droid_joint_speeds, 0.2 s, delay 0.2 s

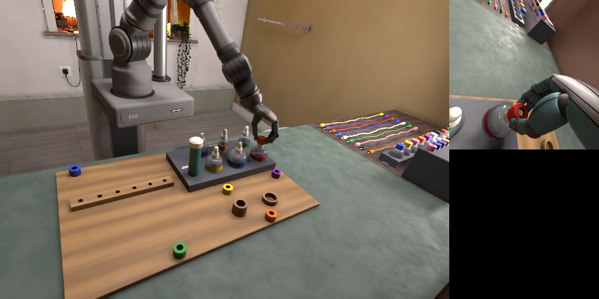R joints -24 28 -3 108 58 15 -74, 491 229 842, 0 -1 -100, 73 68 0, 19, tips 12 25 104, 17 57 105, 3 56 105. Torso joints 496. Base. Camera 919 -292 1177, -64 57 -51, 60 79 13

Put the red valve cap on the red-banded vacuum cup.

[0.12, 0.07, 0.12, 0.00, 0.11, -0.06, -0.16, 0.95, 0.000, 0.000, 0.000, 0.000, 0.000, 0.000, 0.000, 0.000, 0.000, 0.000, 0.000, 0.000, 0.00]
